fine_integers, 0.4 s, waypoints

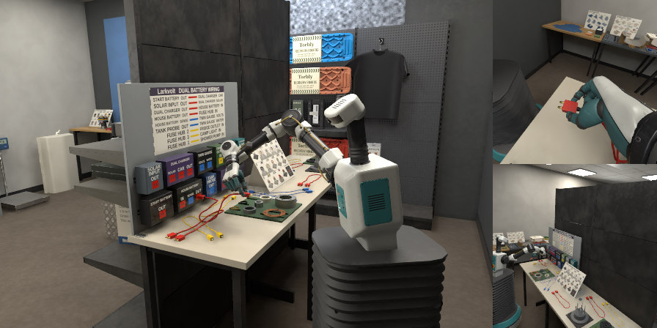R 438 -242 1017, -43 26 -86, 42 91 6, 10, tips 15 29 124, 17 64 126, 7 45 63, -10 43 56, -22 41 51. Base. Camera 490 1191 1453, -4 -98 -21, -100 5 -2
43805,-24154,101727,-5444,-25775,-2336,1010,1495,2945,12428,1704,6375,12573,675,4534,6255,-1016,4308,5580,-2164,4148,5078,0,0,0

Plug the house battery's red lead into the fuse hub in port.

40105,-32317,104294,-1376,-26301,2021,0,1865,6088,11138,2043,3365,11250,673,4537,6250,-1030,4337,5556,-2123,4147,5079,1,2,-6
